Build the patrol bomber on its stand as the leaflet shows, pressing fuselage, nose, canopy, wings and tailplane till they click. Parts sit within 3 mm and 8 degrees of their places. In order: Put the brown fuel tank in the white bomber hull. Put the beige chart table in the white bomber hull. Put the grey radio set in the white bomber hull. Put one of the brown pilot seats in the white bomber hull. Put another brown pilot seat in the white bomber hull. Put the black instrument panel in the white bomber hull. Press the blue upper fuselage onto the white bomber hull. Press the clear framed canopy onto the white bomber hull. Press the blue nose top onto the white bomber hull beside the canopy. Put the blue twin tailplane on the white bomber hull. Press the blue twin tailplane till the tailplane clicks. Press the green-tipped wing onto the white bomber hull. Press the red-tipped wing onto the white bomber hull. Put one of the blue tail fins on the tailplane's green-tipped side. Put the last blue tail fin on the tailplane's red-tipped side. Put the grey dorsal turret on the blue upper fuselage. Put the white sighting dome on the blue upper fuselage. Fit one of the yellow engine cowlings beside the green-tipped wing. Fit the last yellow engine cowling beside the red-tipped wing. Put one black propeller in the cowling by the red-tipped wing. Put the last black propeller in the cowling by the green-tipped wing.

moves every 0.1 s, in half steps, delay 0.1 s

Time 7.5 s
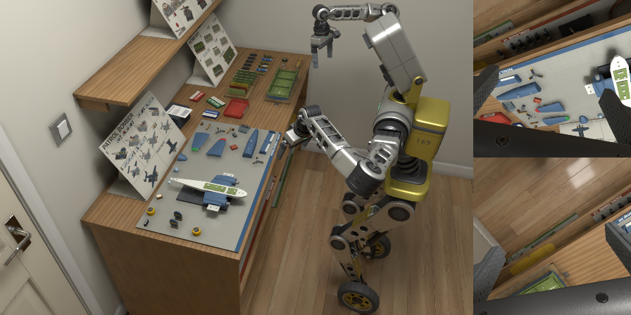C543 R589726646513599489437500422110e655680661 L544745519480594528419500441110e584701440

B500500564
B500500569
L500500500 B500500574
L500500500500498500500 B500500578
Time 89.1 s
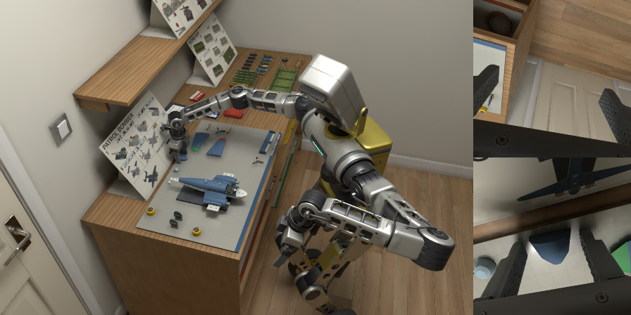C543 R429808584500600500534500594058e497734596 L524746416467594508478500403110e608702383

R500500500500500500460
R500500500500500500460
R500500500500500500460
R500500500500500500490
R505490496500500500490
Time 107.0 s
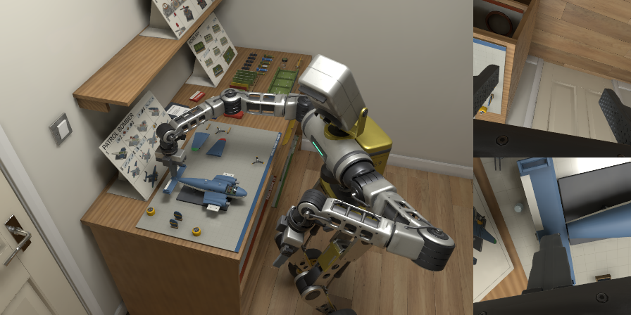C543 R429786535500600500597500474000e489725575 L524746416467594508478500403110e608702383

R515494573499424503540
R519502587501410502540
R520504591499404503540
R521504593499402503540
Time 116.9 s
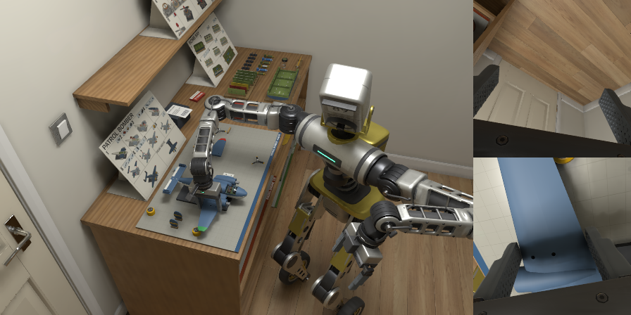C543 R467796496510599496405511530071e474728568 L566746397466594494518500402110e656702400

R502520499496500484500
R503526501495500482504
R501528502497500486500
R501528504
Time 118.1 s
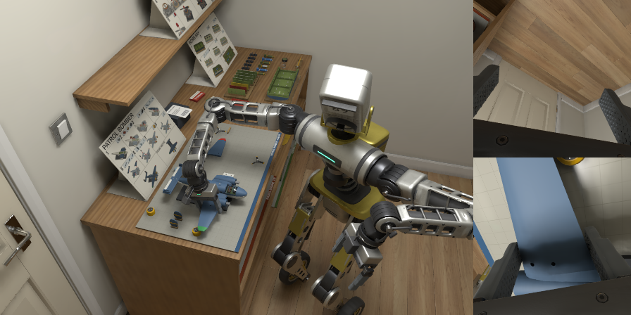C543 R467798495524597492408525529069e474731568 L566746397466594494518500402110e656703400

hold
hold
R499504503500500500490
R500510500
R500514500
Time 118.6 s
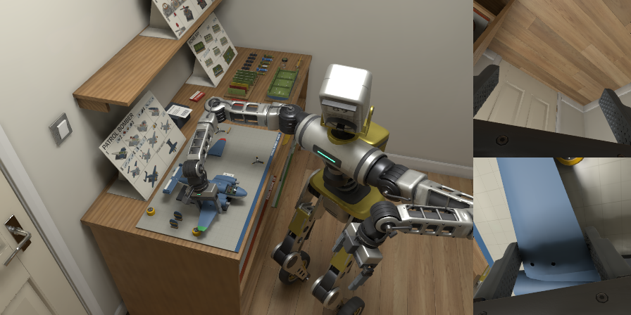C543 R467798495523597492408525529069e474730568 L566746397466594494518500402110e656702400

R500518500
R500524500
R499528503
R499530503
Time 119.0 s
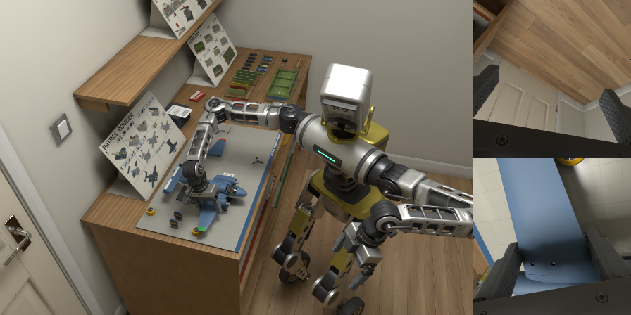C543 R467799495524597492408526529068e474731567 L566745397466594494518500402110e656702400

R499532503
hold
R500526506
R500512506
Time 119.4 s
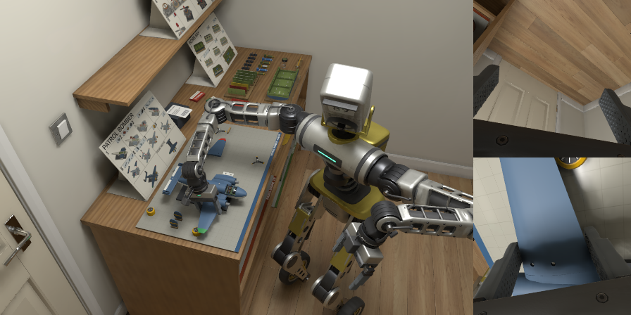C543 R467800494524597491408526529068e474731567 L567746397466594494518500402110e656702400

R500502506
R499502503
hold
hold
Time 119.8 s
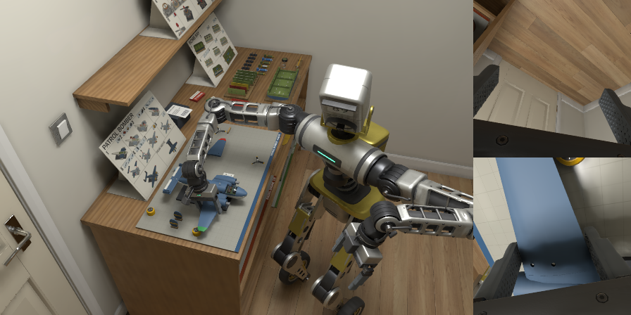C543 R467799495525597492408526529068e474731567 L566746397466594494518500402110e656703400

R498502501501500504524
hold
hold
hold
hold
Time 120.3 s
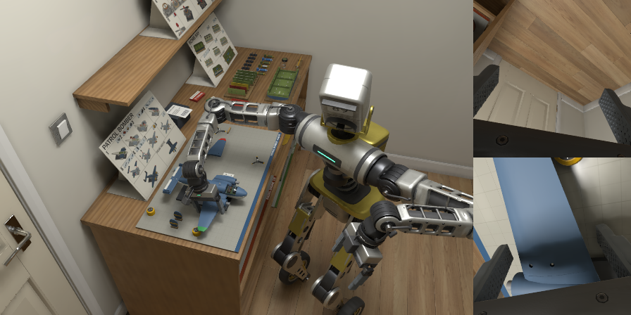C543 R467799495523597492408525530092e474731567 L566745397466594494518500402110e656702400

hold
R500488500
R500476500
R500466500
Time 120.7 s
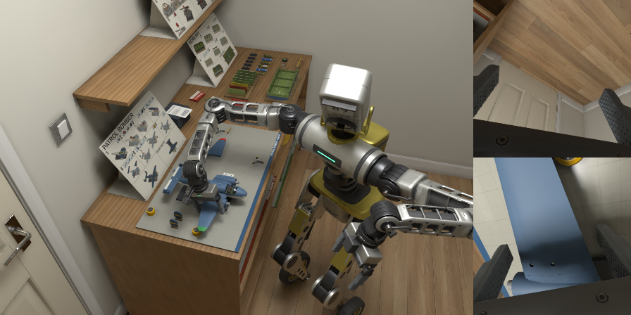C543 R467798495523597492408524529092e474731567 L566746397466594494518500402110e656702400

R501458504
R500450522
R499448543501498502494
R500450571
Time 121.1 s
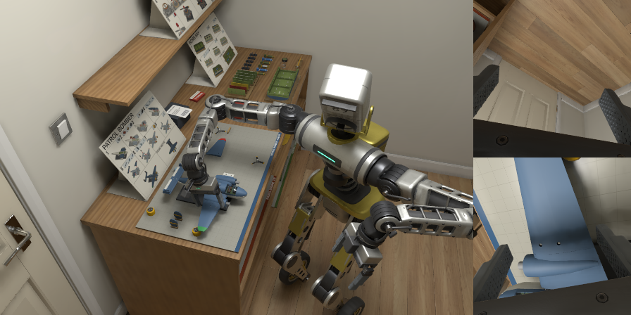C543 R467789497523597492408524530092e475728570 L566746397466594494518500402110e656702400

R498456595501500504500
R498470610
R498484617503500503500
R500502616504500505500
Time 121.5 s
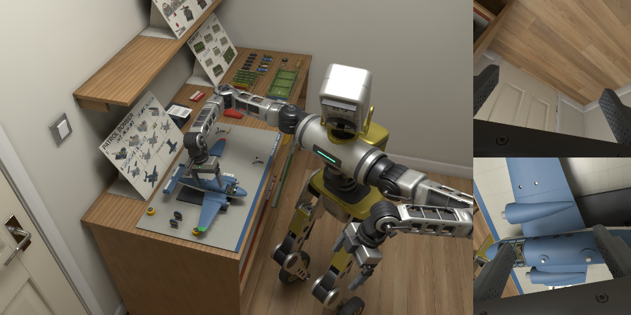C543 R467780516520598493407521529086e484726587 L566746397466594494518500402110e656702400

R500516616502500506500
R500526616501500504500
R497530615503500503500e575504557 Le500500500
R498532612504500505500e576506546
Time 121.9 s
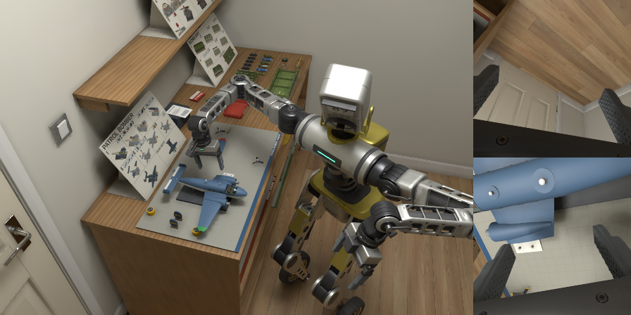C543 R467782541517598494406518530086e500726603 L566746397466594494518500402110e656702400

R498532612502500506500
R499532614501500504500
R499532614503500503500
R497530608504500505500e553498520
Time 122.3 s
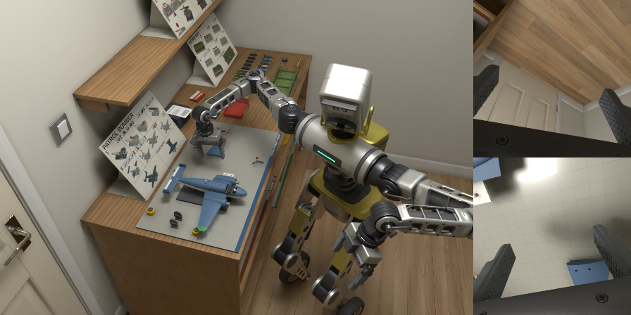C543 R466789566514599495406514530086e516726612 L566746397466594494518500402110e656702400

R499526597502500506500e544502515
R498520574e530502510
R500514549e517500506
R499506524503500501500e508500503
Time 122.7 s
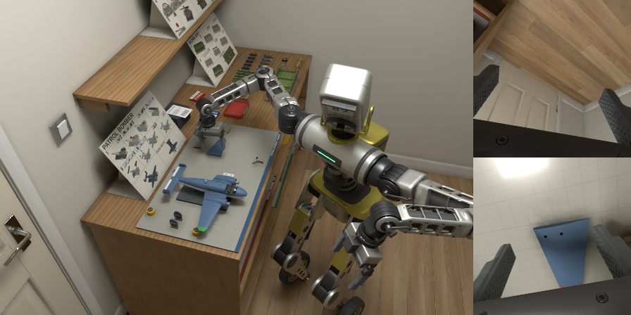C543 R466795585511599496405511530086e526726616 L566746397466594494518500402110e656702400

hold
R500500500
hold
R500504500
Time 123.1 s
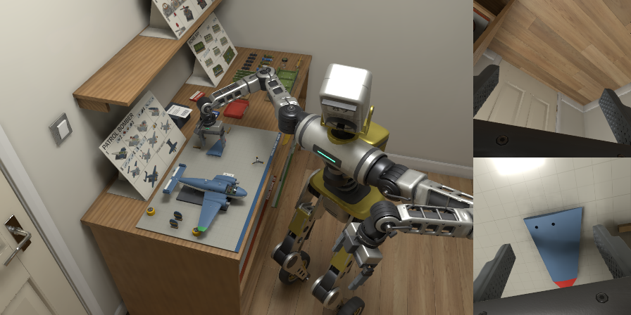C543 R466796590510599497405510530086e527726616 L566746397466594494518500402110e656702400

R502514499
R502528499
R502538499
R501542502
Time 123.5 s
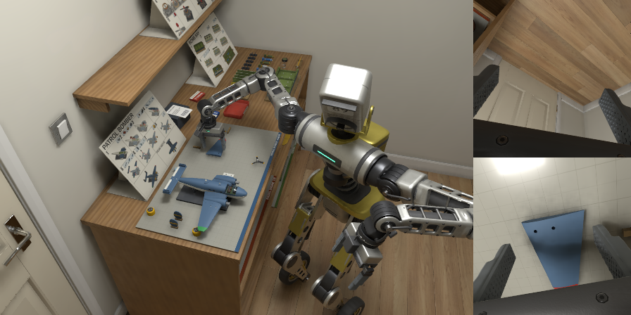C543 R466800590510599497405511530086e526726616 L566746397466594494518500402110e656702400

R501536502
R500526500
R499514498
R500504500e502508499
